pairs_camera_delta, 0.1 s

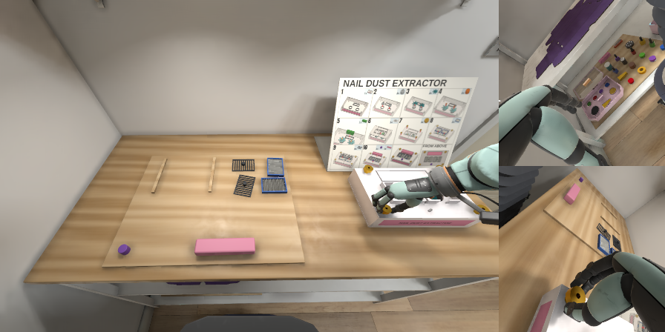R 350 109 478, 1 66 75, -96 -20 19, 17, tips 12 24 104, 21 53 105, 6 55 105. L -331 634 564, 0 66 75, 0 75 -66, 81, tips 13 10 103, 18 -89 104, 3 -89 105. Base. Head 0 38. Camera 1312, 0 -66 -75

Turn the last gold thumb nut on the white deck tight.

R: position x=+0 y=+1 z=+0 rotation rx=+0.0 ry=+16.2 rz=+18.4 grip=-15 thumb thumb_x=+1 thumb_y=+13 thumb_z=-4 index index_x=-1 index_y=-6 index_z=-2 middle middle_x=+0 middle_y=-7 middle_z=-3 | L: position x=+0 y=+0 z=+0 | base forward=+0 left=+0 turn_left=+0.0
